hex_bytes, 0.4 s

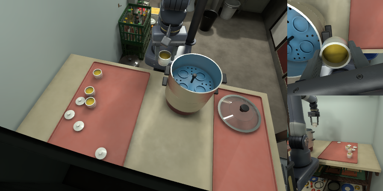R 87 424 432, -1 100 0, -100 -1 -3, 51. Base. Camera 738, 1 86 52, 100 -1 0

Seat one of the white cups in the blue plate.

7173E48F8800800800A00800800800
